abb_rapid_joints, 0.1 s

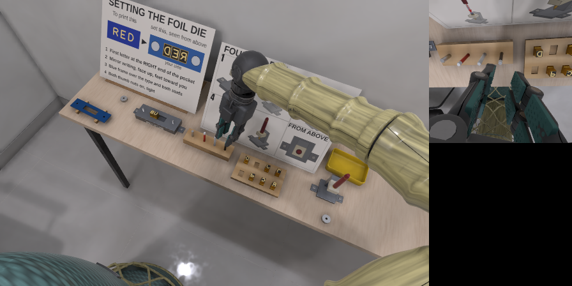R joints 129 31 53 108 130 72 73, 652 -73 136, -19 6 -98, -29 -96 0, 26. Torso joints 502. Base. Camera 244 -206 801, 47 20 -86, 46 -88 5
MoveAbsJ [128.9,31.0,53.0,107.8,130.4,71.5,72.9], vmax, fine, tool0;
g_MoveTo 26.3;
Set_torso [501.6];
Set_base [0.0,0.0,0.0];

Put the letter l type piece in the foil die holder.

MoveAbsJ [132.0,36.3,47.5,109.3,132.3,67.7,88.7], vmax, fine, tool0;
Set_base [0.1,0.0,0.0];
